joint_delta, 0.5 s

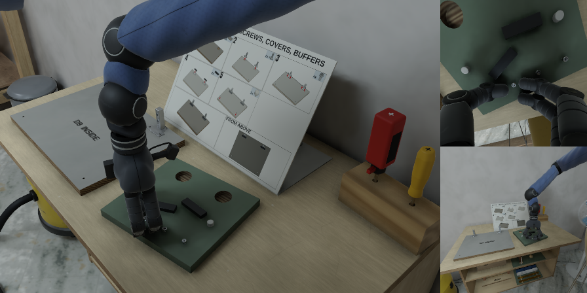R joints 86 43 -125 128 -61 -25 -50, 478 -223 23, 0 -1 -100, -77 -64 1, 16, tips 0 -20 159, 15 18 160, -15 18 160. Torso joints 877. Base. Camera -70 -589 662, 76 28 -59, 33 -94 -1

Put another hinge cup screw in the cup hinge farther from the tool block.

R497500500498503497497490t500506500i500495500m500495500 B500500500
